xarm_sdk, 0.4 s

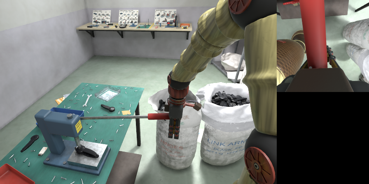R 322 -323 951, 1 -1 -100, 32 -95 2, 18. Base. Camera 123 233 1532, 48 -70 -53, -84 -55 -4
arm.set_servo_cartesian([321.7, -322.8, 951.3, 179.0, -0.3, 18.6])
arm.set_gripper_position(113)
base.move(0.0, 0.0, 0.0)

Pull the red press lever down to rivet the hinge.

arm.set_servo_cartesian([321.8, -324.1, 948.8, 179.8, 0.0, 18.7])
base.move(0.0, 0.1, 0.0)
